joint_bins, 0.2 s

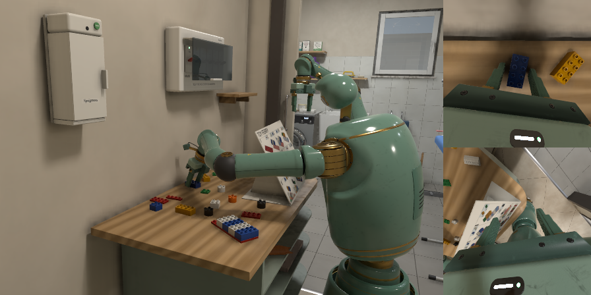R joints 164 50 -103 98 -112 151 19, 432 -270 1140, 0 1 -100, -49 -87 0, 77. L joints 99 36 -77 83 -143 95 14, 703 207 839, 41 -3 -91, -8 -100 0, 49. Torso joints 157. Base. Camera -188 1291 1276, 56 -81 -20, -82 -57 2

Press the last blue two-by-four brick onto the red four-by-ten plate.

128 128 128 128 128 128 128 179 128 128 128 128 128 128 128 114 128 128 128 128
